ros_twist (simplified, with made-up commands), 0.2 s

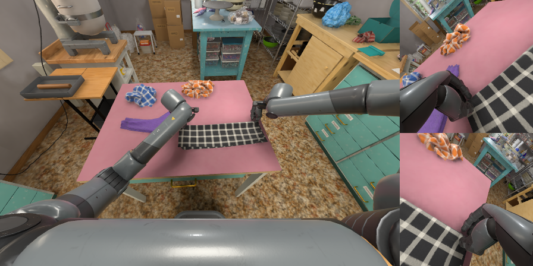R 611 -302 150, -21 -1 -98, 98 0 -21, 12, tips 17 33 123, 25 62 125, 6 62 124, -14 62 121. L 574 86 148, -22 0 -98, -98 -1 22, 10, tips 17 -34 123, 25 -61 125, 6 -61 125, -14 -61 121. Base. Head 0 54. Camera 123 0 700, 58 0 -81, 0 -100 0

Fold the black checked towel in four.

right_twist: {linear: {x: 0.001, y: 0.001, z: 0.012}, angular: {x: 0.00, y: 0.00, z: 0.00}}
right_gripper: {position: 0.025}
right_thumb: {thumb_x: 0.001, thumb_y: -0.024, thumb_z: -0.001}
right_index: {index_x: 0.004, index_y: 0.029, index_z: -0.001}
right_middle: {middle_x: 0.000, middle_y: 0.032, middle_z: -0.001}
right_ring: {ring_x: -0.003, ring_y: 0.036, ring_z: 0.000}
left_twist: {linear: {x: -0.004, y: 0.001, z: 0.010}, angular: {x: 0.00, y: 0.00, z: 0.00}}
left_gripper: {position: 0.027}
left_thumb: {thumb_x: -0.001, thumb_y: 0.029, thumb_z: -0.002}
left_index: {index_x: 0.004, index_y: -0.029, index_z: 0.001}
left_middle: {middle_x: 0.000, middle_y: -0.031, middle_z: 0.001}
left_ring: {ring_x: -0.005, ring_y: -0.035, ring_z: 0.000}
cmd_vel: {linear: {x: 0.000, y: 0.000}, angular: {z: 0.00}}
head: {pan: 0.00, tilt: 0.00}
